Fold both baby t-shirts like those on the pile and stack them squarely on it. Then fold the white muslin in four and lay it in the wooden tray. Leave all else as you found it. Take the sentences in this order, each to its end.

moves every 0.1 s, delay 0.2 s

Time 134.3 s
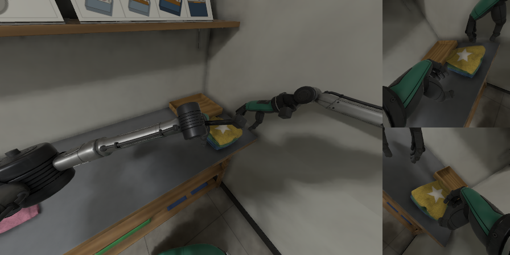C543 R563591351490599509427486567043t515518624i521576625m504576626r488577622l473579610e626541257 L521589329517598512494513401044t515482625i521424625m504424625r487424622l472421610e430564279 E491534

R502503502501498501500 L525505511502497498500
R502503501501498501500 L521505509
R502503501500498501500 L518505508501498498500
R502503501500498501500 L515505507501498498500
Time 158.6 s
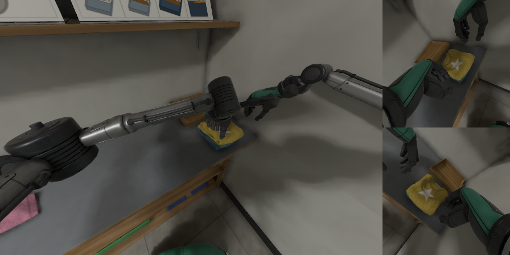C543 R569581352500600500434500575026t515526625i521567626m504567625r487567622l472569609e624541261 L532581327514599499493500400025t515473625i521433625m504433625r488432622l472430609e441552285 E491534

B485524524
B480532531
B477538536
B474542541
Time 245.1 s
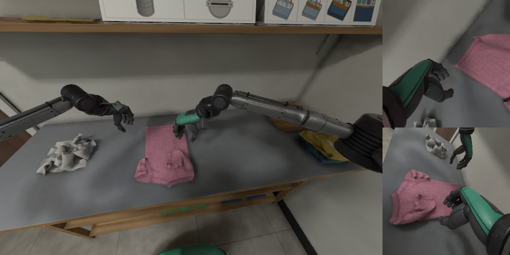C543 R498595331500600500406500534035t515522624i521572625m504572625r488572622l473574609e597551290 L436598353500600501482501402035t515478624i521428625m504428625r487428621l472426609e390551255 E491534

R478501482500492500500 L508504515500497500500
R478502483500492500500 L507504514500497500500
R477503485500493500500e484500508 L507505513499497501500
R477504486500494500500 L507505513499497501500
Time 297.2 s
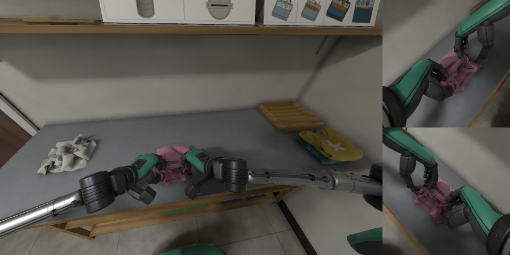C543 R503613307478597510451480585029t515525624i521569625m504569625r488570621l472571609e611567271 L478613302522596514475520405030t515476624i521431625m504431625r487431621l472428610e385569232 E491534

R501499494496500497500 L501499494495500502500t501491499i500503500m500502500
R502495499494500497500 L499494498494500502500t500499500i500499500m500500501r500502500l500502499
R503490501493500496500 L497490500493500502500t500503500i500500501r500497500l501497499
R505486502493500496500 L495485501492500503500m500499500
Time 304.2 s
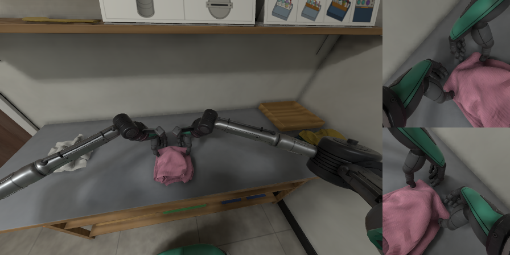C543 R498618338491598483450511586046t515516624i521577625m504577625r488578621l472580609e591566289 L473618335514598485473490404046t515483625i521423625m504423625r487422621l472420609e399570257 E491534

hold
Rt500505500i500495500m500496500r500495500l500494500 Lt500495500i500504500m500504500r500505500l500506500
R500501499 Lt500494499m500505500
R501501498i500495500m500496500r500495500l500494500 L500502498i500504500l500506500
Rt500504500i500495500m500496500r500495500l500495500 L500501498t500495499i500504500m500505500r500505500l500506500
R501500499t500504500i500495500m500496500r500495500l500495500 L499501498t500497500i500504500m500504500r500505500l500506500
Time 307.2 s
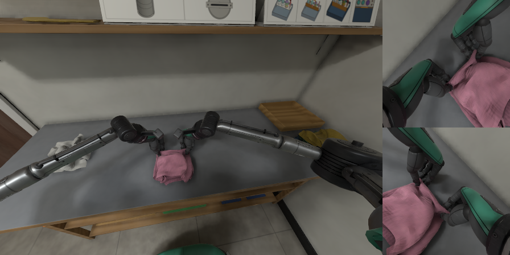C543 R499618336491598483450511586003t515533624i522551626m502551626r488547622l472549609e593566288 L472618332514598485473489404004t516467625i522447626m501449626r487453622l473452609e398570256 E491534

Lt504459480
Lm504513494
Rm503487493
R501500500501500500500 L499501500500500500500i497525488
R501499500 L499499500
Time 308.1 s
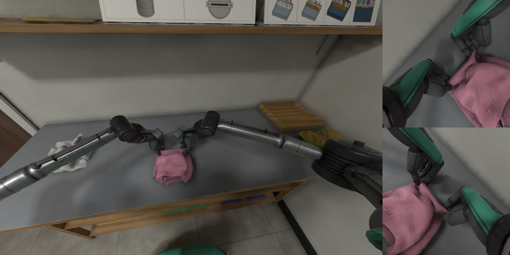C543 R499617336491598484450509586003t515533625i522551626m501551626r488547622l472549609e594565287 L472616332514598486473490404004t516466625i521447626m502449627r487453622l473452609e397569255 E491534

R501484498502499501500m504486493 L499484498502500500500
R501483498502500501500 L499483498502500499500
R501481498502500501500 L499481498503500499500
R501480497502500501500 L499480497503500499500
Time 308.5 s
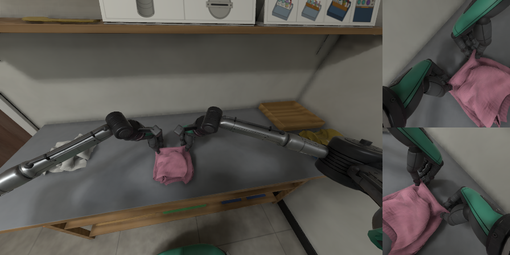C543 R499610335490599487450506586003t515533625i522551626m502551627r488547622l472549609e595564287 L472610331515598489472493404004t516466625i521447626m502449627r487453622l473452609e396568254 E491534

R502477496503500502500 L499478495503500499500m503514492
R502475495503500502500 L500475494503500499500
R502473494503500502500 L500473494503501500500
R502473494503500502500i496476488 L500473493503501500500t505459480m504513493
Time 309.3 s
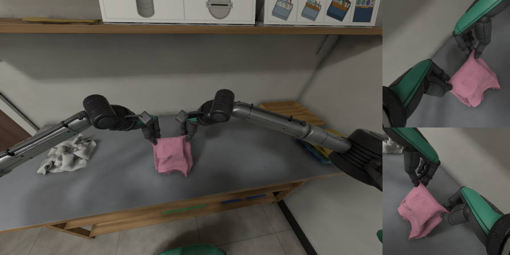C543 R500590332485599496449496586003t515534625i522552626m502551627r488547622l472549609e600557286 L473590327518598498471503404003t516466625i521446627m501449627r487453622l473452609e392562252 E491534

R501479498502500501500 L499479498
R501480499501500501500 L499480498502500500500e497490502
R501480499501500501500 L500480498502500500500
R502481499502500501500 L499481498502501499500
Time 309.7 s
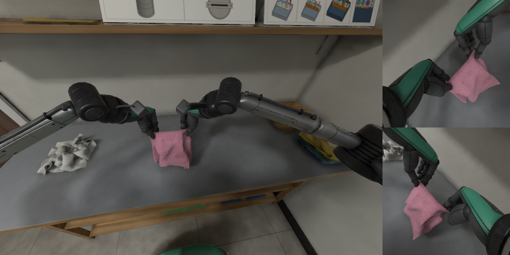C543 R500581331483599498450493586003t515534625i521552626m502551627r488547622l472549609e601554287 L473581326519598501470507405003t516466625i521446627m501449627r487453622l473452609e390559252 E491534

R502481499502500501500 L499481499
R501483499 L499482499501500500500
R501486499501500501500 L499485499501500500500
R501488500 L499488499501500500500
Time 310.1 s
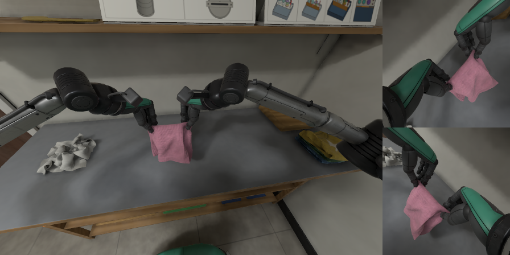C543 R501573330482598500450491586003t515534625i521552626m502551627r488547622l472549609e601552287 L473573326520598503470509405003t516466625i521446627m501449627r487453622l473452609e390556253 E491534

R501491500 L499491500501500500500
R501493500 L499493500
L499496500
hold
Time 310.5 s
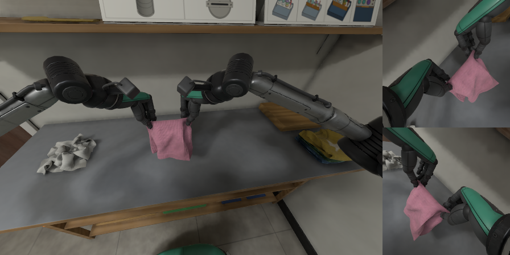C543 R501569330481598501450490586003t515534625i522552626m502551627r488547622l472549609e601551288 L473569325520598504470510405003t516466625i521446627m501449627r487453622l473452609e390555254 E491534

hold
hold
R500499500
hold
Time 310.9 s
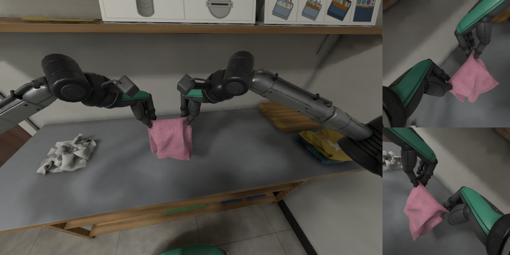C543 R501569330481598501450490586003t515534625i522552626m502551627r488547622l472549609e601551288 L473569325520598504470510405003t516466625i521446627m501449627r487453622l473452609e390555254 E491534

hold
hold
hold
hold
hold
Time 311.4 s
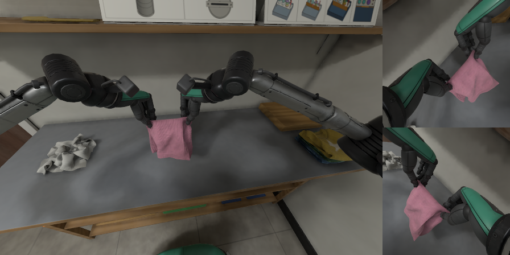C543 R501569330481598501450490586003t515534625i522552626m502551627r488547622l472549609e601551288 L473569325520598504470510405003t516466625i521446627m501449627r487453622l473452609e390555254 E491534

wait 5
B501495496
B502485487
B503472476
B504461466
B505451458
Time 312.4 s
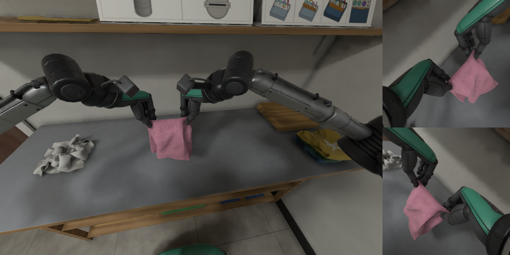C543 R501569330482598501450490586003t515534625i522552626m502551627r488547622l472549609e605551288 L473569326521598504470511405003t516466625i521446627m501449627r487453622l473452609e394555256 E491534

L503499501 B506443451
B506439447
B506437446
B506438446
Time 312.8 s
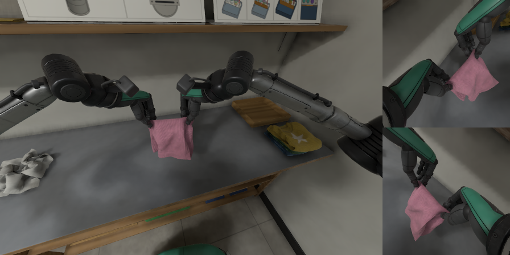C543 R501569330482598501450490586003t514534624i521552626m502551627r488547622l472549609e606551287 L473569325520598504470510405003t516465625i521446627m501449627r487453622l473452609e395555257 E491534

B505442449
B505448454
B505456462
B504466470
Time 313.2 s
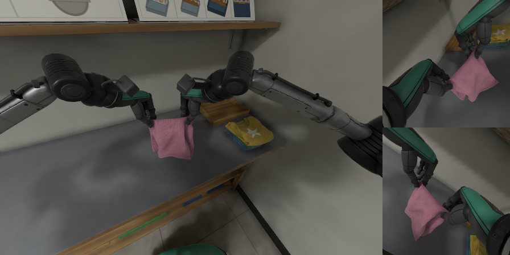C543 R500569330481598501450490586003t514534624i521552626m502552627r487547622l472549609e604551286 L473569325520598504469510405002t517464625i521445627m501449627r487453622l473452609e392555256 E491534

B502478481
B501490491
hold
hold
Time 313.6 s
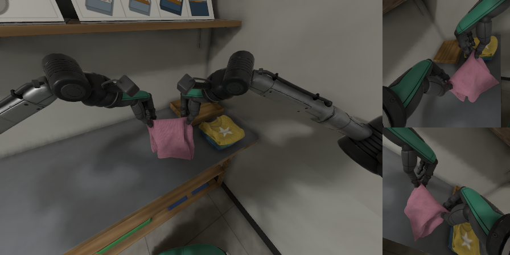C543 R500569330481598501450489586003t513534624i521552626m502552627r487547622l472549609e600551287 L472569325519598504469510405002t518464625i521445627m501449627r487453622l473452609e389555254 E491534

hold
hold
hold
hold
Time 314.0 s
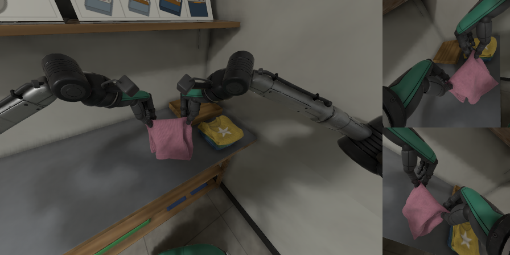C543 R501569330482598501450490586003t513534624i521552626m502552627r487547622l472549609e601551288 L473569326520598504470510405002t518464625i521445627m501449627r487453622l473452609e391555254 E491534

hold
hold
hold
L501500500
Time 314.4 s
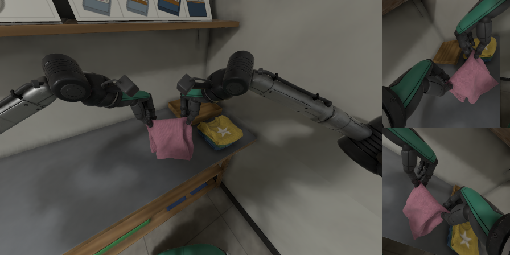C543 R501569330481598501450490586003t513534624i521552626m502552627r487547622l472549609e601551288 L473569325520598504470510405002t518464625i521445627m501449627r487453622l473452609e390555254 E491534

hold
hold
hold
hold
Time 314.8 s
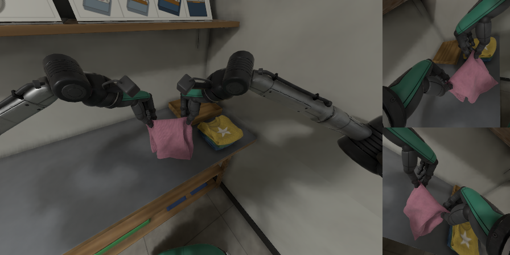C543 R501569330481598501450490586003t513534624i521552626m502552627r487547622l472549609e601551288 L473569325520598504470510405002t518464625i521445627m501449627r487453622l473452609e390555254 E491534

L499499500
hold
hold
hold
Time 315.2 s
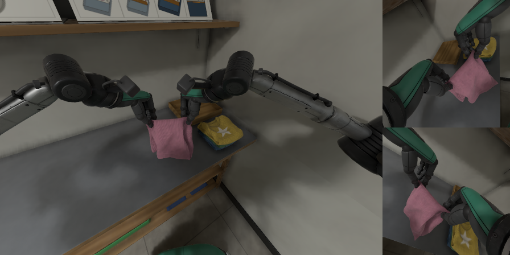C543 R501569330481598501450490586003t513534624i521552626m502552627r487547622l472549609e601551288 L473569325520598504470510405002t518464625i521445627m501449627r487453622l473452609e390555254 E491534

hold
hold
hold
hold
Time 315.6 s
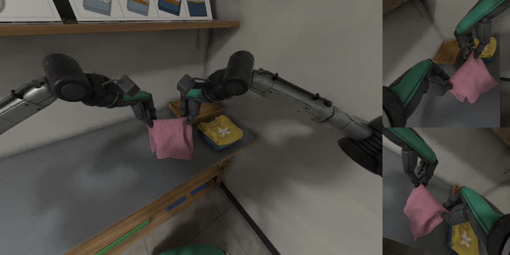C543 R501569330481598501450490586003t513534624i521552626m502552627r487547622l472549609e601551288 L473569325520598504470510405002t518464625i521445627m501449627r487453622l473452609e390555254 E491534

hold
hold
hold
hold
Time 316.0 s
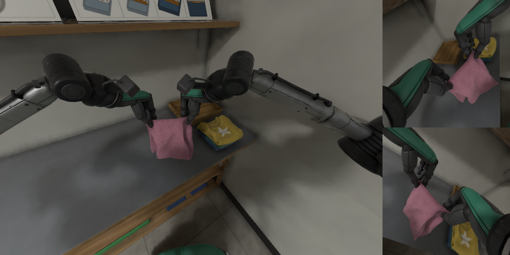C543 R501569330481598501450490586003t513534624i521552626m502552627r487547622l472549609e601551288 L473569325520598504470510405002t518464625i521445627m501449627r487453622l473452609e390555254 E491534

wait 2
R501498501 L500498501
R501496502 L501496501
R503493503500499500500 L502493503500499500500
R504491505501499499500 L503491504
R506490508501499499500 L505490506500498500500
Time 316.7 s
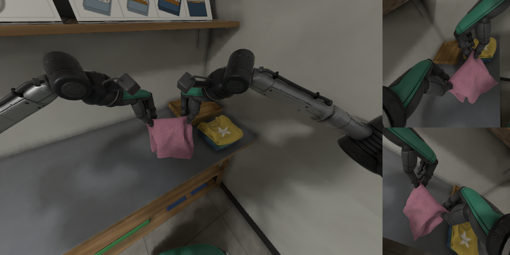C543 R501567331481598501449490586003t513534624i521552626m502552627r487547622l472549609e601550288 L474568326520598504470510405002t518464625i521445627m501449627r487453622l473452609e391554255 E491534

R508489510501498499500 L507489508
R509489512 L509489510501498499500
R510489513501498500500 L509489511501498499500
R510490514501497499500 L510490511501498500500
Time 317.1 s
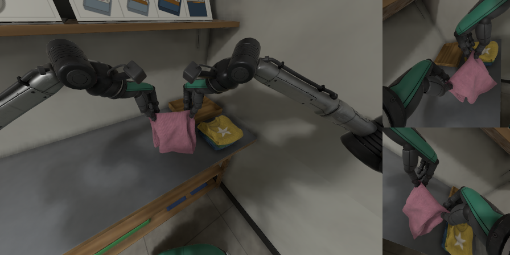C543 R504563335483598502448489585003t513534624i521552626m502552627r487547622l472549609e601548288 L477563329521598505472511404002t517464625i521445627m501449627r487453622l473452609e394553260 E491534

R510490515502497499500 L511491512501497500500
R511492517502498499500 L511492513
R512493517501498499500 L511493514500497500500
R512494518501497499500 L512494515501497499500
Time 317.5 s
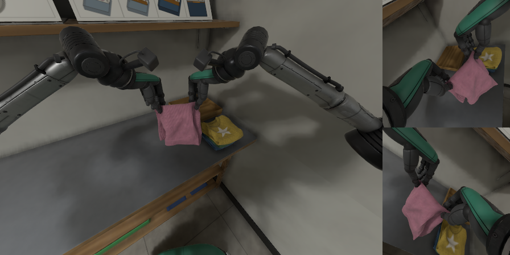C543 R508560341484599503444488582003t513534624i521552626m502552627r487547622l472549609e602547288 L481560335521598507476512404002t517464625i521445627m501449627r487453622l473452609e399552266 E491534

R513495520502497499500 L514495516501497499500
R515495523502497499500 L516495518501496499500
R517495525503496499500 L518495521501496499500
R518496528503496500500 L519497523502496500500
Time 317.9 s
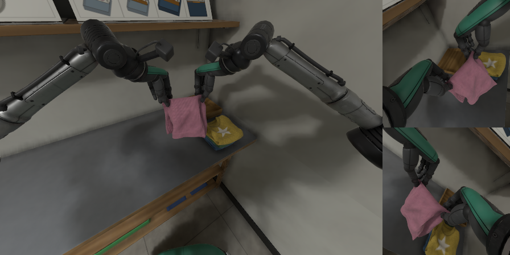C543 R514557350485599504441488580003t514534624i521552626m502552627r487547622l472549609e602546288 L487557342522597508481513403002t517464625i521445627m501449627r487453622l473452609e406550272 E491534

R519497529503496499500 L520497524502496500500
R518497529503496499500 L520497524502496499500
R518497528503496499500 L519497523502496499500
R517498525502496499500 L518498521501496499500e521491511
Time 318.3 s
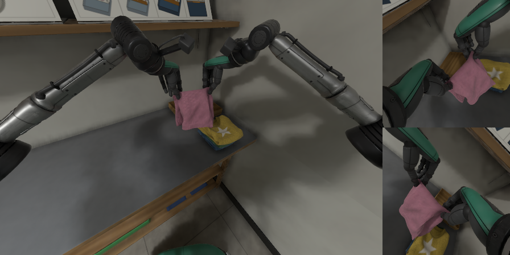C543 R522556362486599507436485575003t514534624i521552626m502552627r487547622l472549609e601546288 L496556352522597511486514402002t517464625i521445627m501449627r487453622l473452609e416549278 E491534

R515498522502496500500e496496503 L517498518501496500500
R514499520502497500500 L515499517502497500500
R514499518502498499500 L514499515502497500500
R513500517501498499500 L513500514501497500500
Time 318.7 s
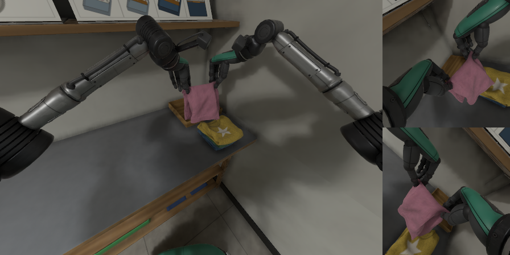C543 R529556372486599509431484571003t514534624i521552626m502552627r487547622l472549609e599545290 L503556360522597513491516402002t517464625i521445627m501449627r487453622l473452609e425545282 E491534

R512499517501497500500 L513499514501497500500
R512499516502497500500 L513499514501497500500
R511500515502497500500 L513499513
R511500514501498499500 L512499512501498500500
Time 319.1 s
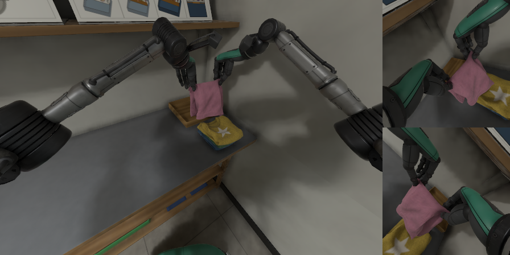C543 R534556379486599510428483568003t514534624i521552626m502552627r487547622l472549609e596545292 L509556366521597515495516401002t517464625i521445627m501449627r487453622l473452609e433543285 E491534

R510500514501498499500 L511500511501497500500
R509499513501498500500 L510500510
R509499511501498500500 L510500509501498500500
R508500509 L509500507
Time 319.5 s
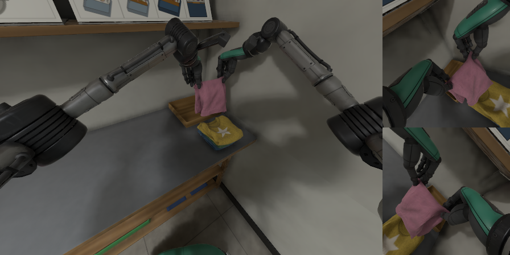C543 R538556386487599511426483565003t514534624i521552626m502552627r487547622l472549609e592544294 L514556371521596516498517401002t517464625i521445627m501449627r487453622l473452609e441542286 E491534

R507500507501499500500 L507500506500499500500
R504500504500499500500 L504499504500499500500
R503500502500499500500 L503499502
R501499501
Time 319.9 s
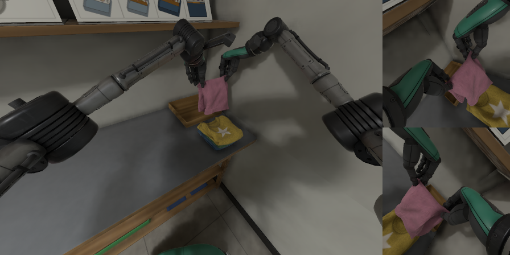C543 R541557389486598511425482563003t514534624i521552626m502552627r487547622l472549609e590543295 L517557374521596516500517401002t517464625i521445627m501449627r487453622l473452609e446540286 E491534

hold
R500499500
hold
hold
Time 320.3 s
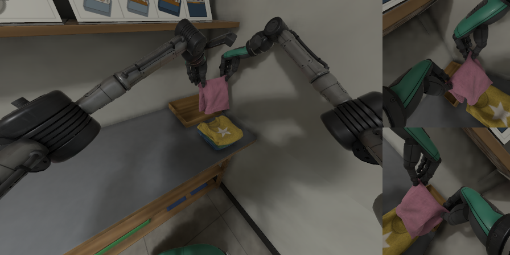C543 R541557389486598511424482563003t514534624i521552626m502552627r487547622l472549609e590542296 L517557374521596517500517401002t517464625i521445627m501449627r487453622l473452609e446540287 E491534

hold
hold
hold
hold
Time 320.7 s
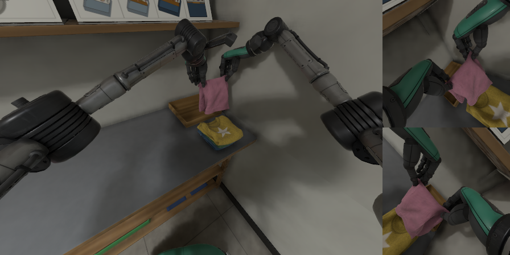C543 R541557389486598511424482563003t514534624i521552626m502552627r487547622l472549609e590542296 L517557374521596517500517401002t517464625i521445627m501449627r487453622l473452609e446540287 E491534

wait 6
R500500501501500500500 L499500501501499500500
R499501503501500501500 L497501503502499500500
R498502504502501502500 L496502504503500500500
R497503505503501503500 L495503505505500500500
R496505507504501504500 L494505506506500500500
R496506507504502504500 L494506507506500500500
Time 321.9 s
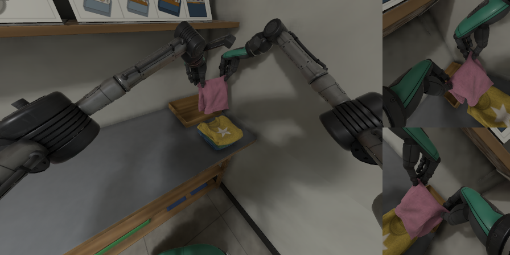C543 R541557391484598513425479563003t514534624i521552626m502552627r487547622l472549609e590544296 L516557376521596520500521402002t517464625i521445627m501449627r487453622l473452609e445542286 E491534

R497507506504502504500 L495508506506499500500
R498508504504502504500 L496508504506499500500
R498508503504501504500 L497509503506500500500
R499509502503501504500 L498509502505500500500
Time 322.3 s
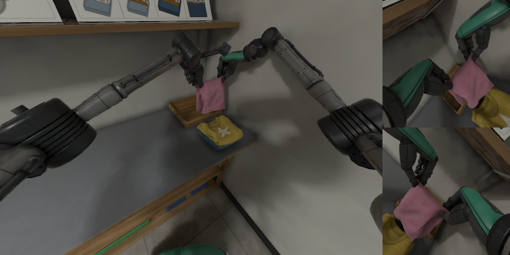C543 R539560394479596519428471564003t514534624i521552626m502552627r487547622l472549609e591548295 L514560379521594529501529404002t517464625i521445627m501449627r487453622l473452609e442545286 E491534

R499510502503502504500 L498510501505500500500
R499510502503502504500 L498511501505500500500
R500511501503501503500 L499510501504500500500
R500509500503501502500 L499509500503500500500
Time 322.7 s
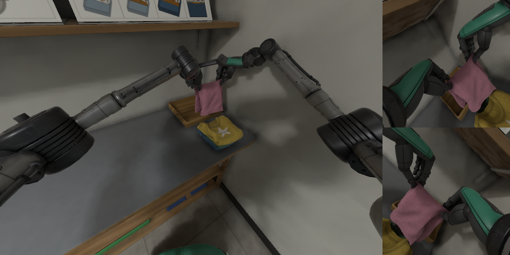C543 R538564395474593524432464564003t514534624i521552626m502552628r487547622l472549609e592552293 L513565380520591536501537407002t517464625i521445627m501449627r487453622l473452609e439549285 E491534

R500506500502501502500 L499507499502500500500e495502499
R500505500e504501498 L499504499
L499501500501500500500
hold
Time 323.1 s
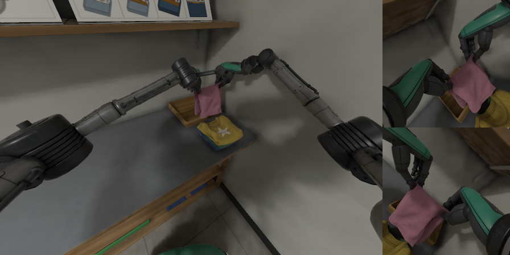C543 R538568395471592528434460563003t514534624i521552626m502552628r487547622l472549609e594554291 L513568381521589540501540409002t517464625i521445627m501449627r487453622l473452609e438550285 E491534

hold
hold
L500500499
hold
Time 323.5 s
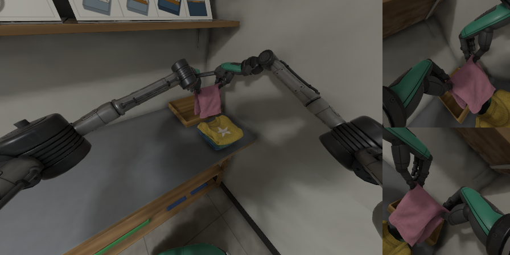C543 R538568395471592528434460563003t514534624i521552626m502552628r487547622l472549609e594554291 L513568381521589540501541409002t517464625i521445627m501449627r487453622l473452609e438551285 E491534

hold
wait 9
R500501499 L500501499
R500503499501500501500 L500503499
R501505499 L500505499
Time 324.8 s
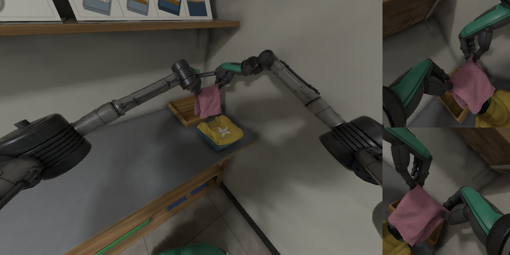C543 R538568395471592528434460563003t514534624i521552626m502552628r487547622l472549609e594554291 L513568381521589540501541409002t517464625i521445627m501449627r487453622l473452609e438551285 E491534

R501506499 L500506499501500500500
R501507499501500501500 L500507499
R501508498 L501507498501500500500
R501505497500500501500 L502505497
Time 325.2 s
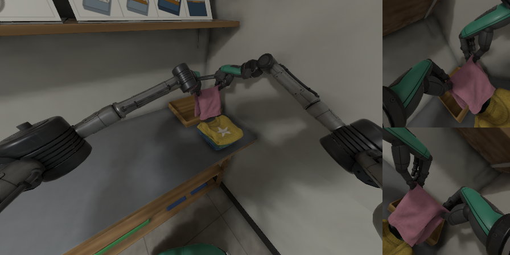C543 R538571395470591529434458563003t514534624i521552626m502552628r487547622l472549609e595556290 L513571380521589541501542409002t517464625i521445627m501449627r487453622l473452609e438552284 E491534

R502503496500500501500 L502503495
R504500493 L504500492
R506500490 L506499490
R508499486 L508499487
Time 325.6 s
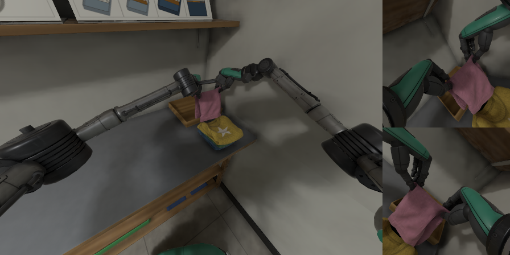C543 R539573393469591529435457563003t514534624i521552626m502552628r487547622l472549609e597557288 L515573378521589541501542409002t517464625i521445627m501449627r487453622l473452609e437554284 E491534

R510499484 L509499484
R511499483 L510499482
R511499482 L510499482e499500500
R511500482 L510500482
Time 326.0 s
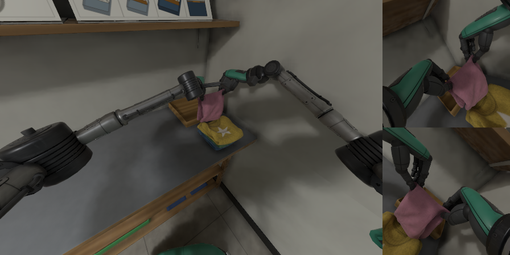C543 R543573387469590530435457563003t514534624i521552626m502552628r487547622l472549609e604558283 L518573372521589542501542409002t517464625i521445627m501449627r487453622l473452609e437555283 E491534

R510501483 L510501483
R510503482 L511503483
R511504482 L511504482
R511505482500501500500 L511505481
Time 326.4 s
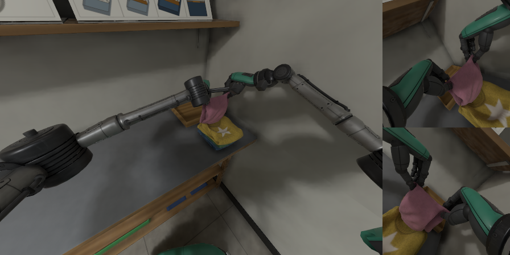C543 R547573379469590530435457563003t514534624i521552626m502552628r487547622l472549609e611558276 L523573365521589542501542409002t517464625i521445627m501449627r487453622l473452609e437556283 E491534

R511506482 L511506481
R511508482 L511507483500500501500
R510508483 L510508484e503502499
R509509485499501500500 L509510485e502503499
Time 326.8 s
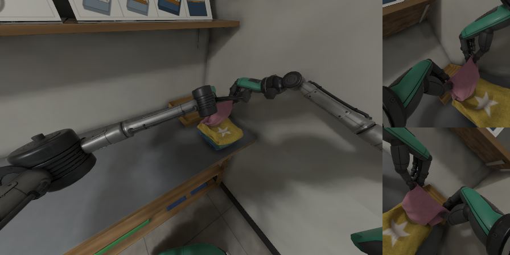C543 R552576371470590530435457563003t514534624i521552626m502552628r487547622l472549609e618556268 L528576357520589542501542409002t517464625i521445627m501449627r487453622l473452609e439559283 E491534

R509510486 L508510485e502505499
R508513486 L508512485
R508513487500501500500 L508512486
R508513487 L508513488
